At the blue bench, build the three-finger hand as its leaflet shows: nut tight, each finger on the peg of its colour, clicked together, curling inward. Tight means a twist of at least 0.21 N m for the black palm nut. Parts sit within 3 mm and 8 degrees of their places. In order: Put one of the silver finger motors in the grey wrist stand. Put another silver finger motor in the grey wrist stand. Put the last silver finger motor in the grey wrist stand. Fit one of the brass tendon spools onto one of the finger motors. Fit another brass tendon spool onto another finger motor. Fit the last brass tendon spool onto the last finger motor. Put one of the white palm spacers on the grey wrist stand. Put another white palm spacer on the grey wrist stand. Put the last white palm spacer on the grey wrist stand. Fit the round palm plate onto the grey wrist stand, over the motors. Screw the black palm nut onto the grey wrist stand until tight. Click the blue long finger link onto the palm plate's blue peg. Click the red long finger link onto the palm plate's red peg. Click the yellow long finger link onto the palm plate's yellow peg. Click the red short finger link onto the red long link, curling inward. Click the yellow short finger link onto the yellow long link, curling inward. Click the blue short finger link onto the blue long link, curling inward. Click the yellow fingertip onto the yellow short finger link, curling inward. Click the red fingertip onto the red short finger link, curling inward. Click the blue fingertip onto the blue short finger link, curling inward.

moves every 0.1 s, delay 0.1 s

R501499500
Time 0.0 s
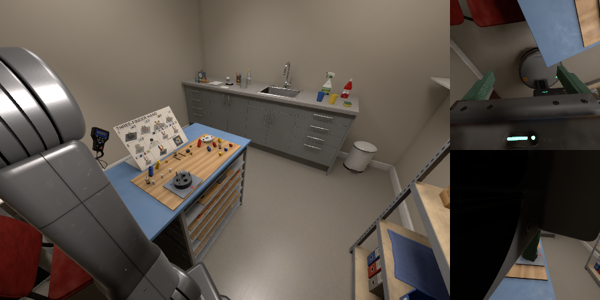C535 R376600340500600500583500556110e447515286 E466535

B502497499
B506489495
B511478490
B516467484
R502500502 B521458480
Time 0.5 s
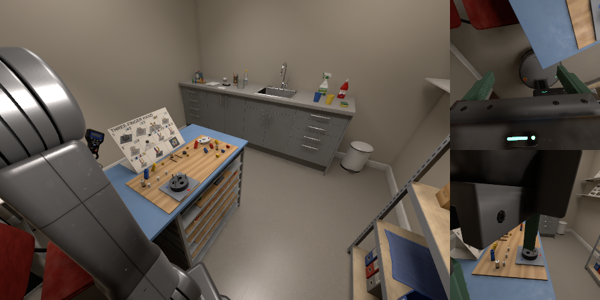C534 R377600340500600500583500556110e446515285 E466535

B525450477
B527445475
B529442473
B529441473
B528443473
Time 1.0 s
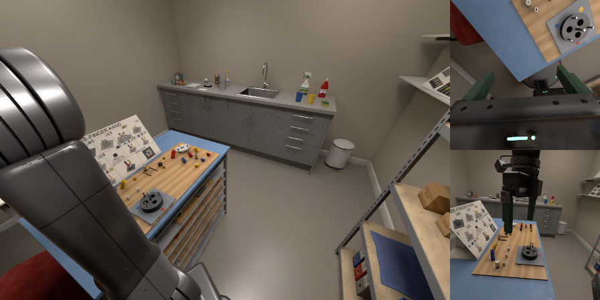C534 R376600340500600500583500556110e445515283 E466535

B526447475
B524452478
B520460482
B515470486
B510481490
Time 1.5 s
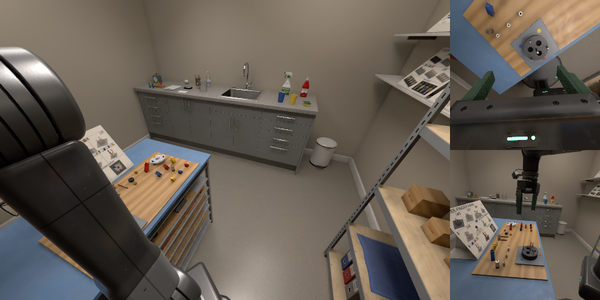C535 R376600340500600500583500556110e446515283 E466535

B505491495
B504494497
B509488494
B517478489
B525469484
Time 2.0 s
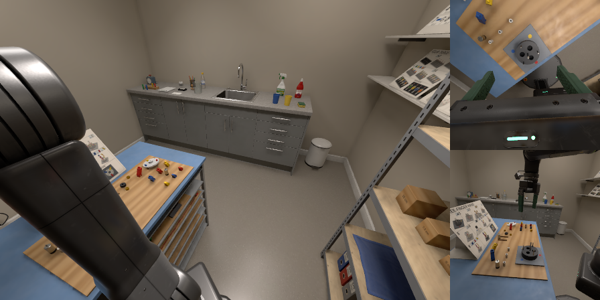C534 R376600340500600500583500556110e447515286 E466535

B531461479
B536455476
B539451474
B540449473
B540448473
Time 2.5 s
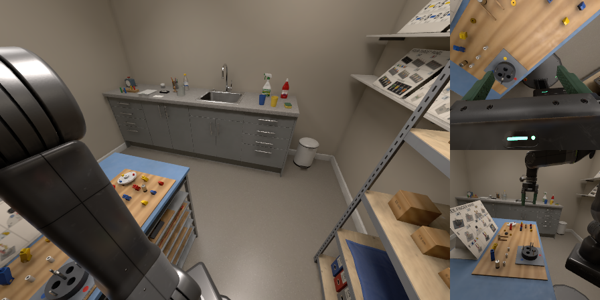C534 R377600340500600500583500556110e446515282 E466535

B538450474
B536454476
B532460479
B526467482
B519475487
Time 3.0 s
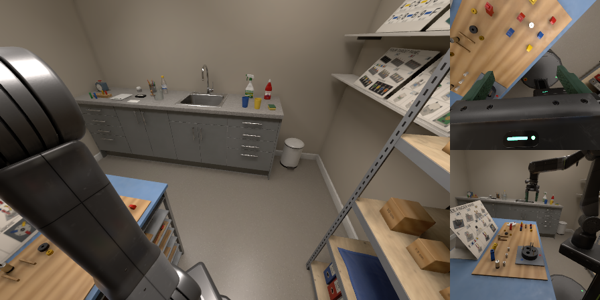C535 R376600340500600500583500556110e446515283 E466535

B512485492
hold
hold
hold
hold
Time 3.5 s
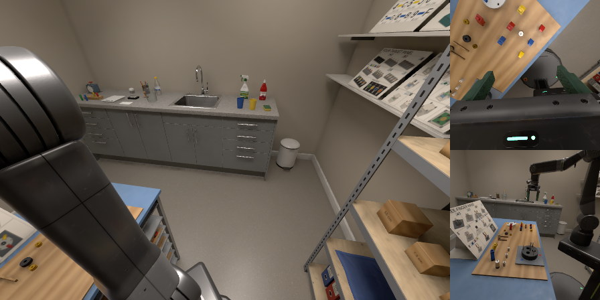C534 R376600340500600500583500556110e447515286 E466535

hold
hold
hold
E503500
E518502
E545506
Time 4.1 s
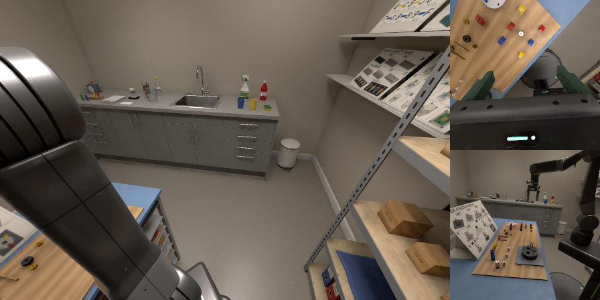C535 R377600341500600500583500556110e447515286 E466535

E578510
E610514
E633517
E645519
E644519
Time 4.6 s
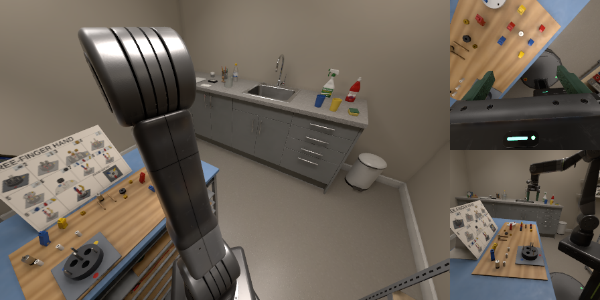C538 R446599386500600500600500509110e481514305 E494538

E632517
E608514
E575509
hold
hold
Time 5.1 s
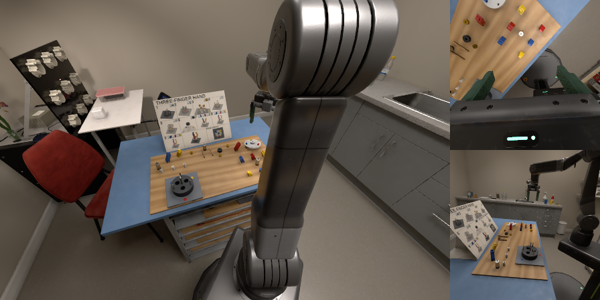C543 R546597390500600500587500451110e529512303 E529543

hold
hold
hold
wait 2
R501509502500498500460
R502521506500495500460
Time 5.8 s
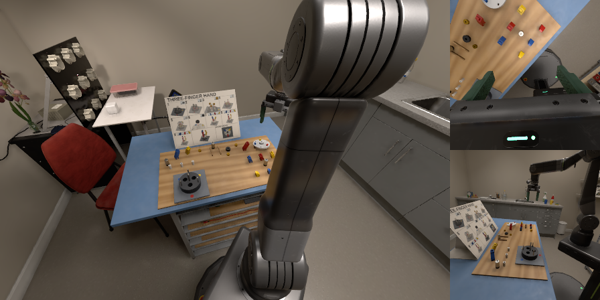C543 R552597388500600500585500448110e531512302 E531543

R503536509500493500460
R504546510500492500500
R504551510500492500460
R503551510501491500472
R503551509501490500500
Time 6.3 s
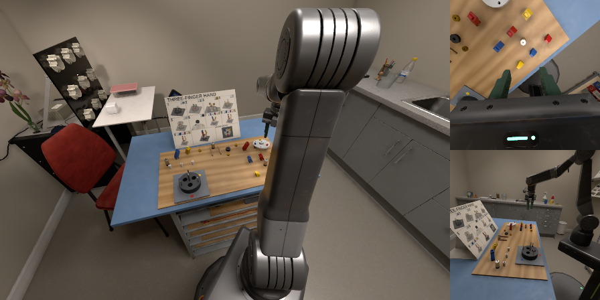C543 R553620394500600499592500460042e532516314 E531543

R503550508500491500500
R504548508500491500500
R503544508501492500500
R502534506501493500500
R501523504501494500500
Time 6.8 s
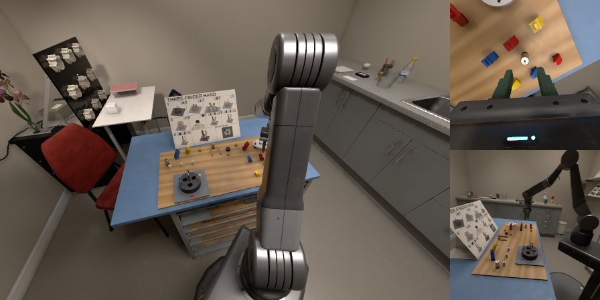C543 R555645398500600500597500476042e534524331 E531543

R501511501
hold
hold
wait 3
R500498499
R500498498
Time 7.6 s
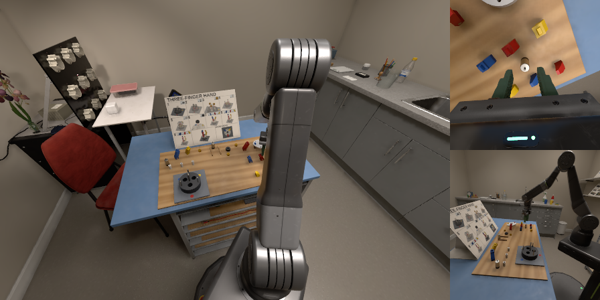C543 R555650399500600500598500480042e534527336 E531543

hold
hold
hold
R500512498500490500500
R499523497499482499500
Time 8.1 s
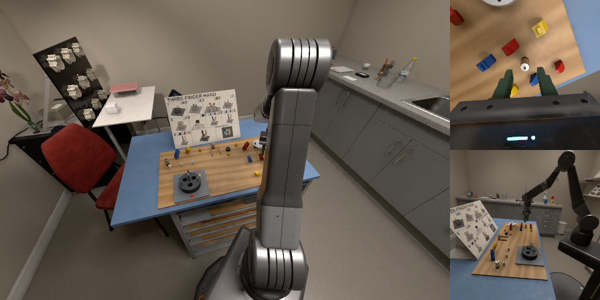C543 R555650399500600500598500481042e534527336 E531543

R499526498499486499500
R500520498500495500460
R501511498501499500460
R500503498501500500460
R500499499500500500466
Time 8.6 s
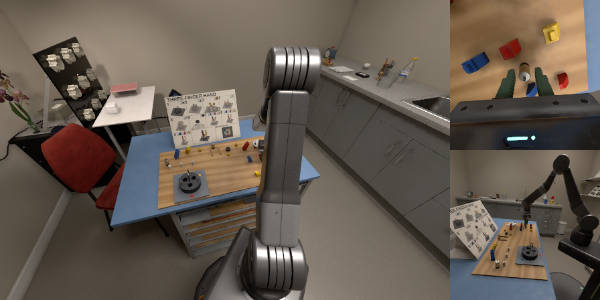C543 R555660399501600500600499498023e535531342 E531543

hold
hold
hold
hold
R496486497
R489473495
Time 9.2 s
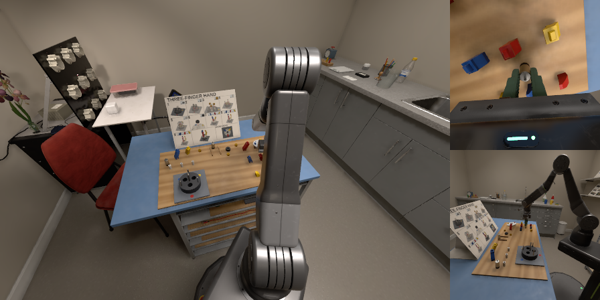C543 R555660398500600499600500498019e535531342 E531543

R475471489500499500500
R462477483
R454482480500498500500
R452485479
R452488479500498501500
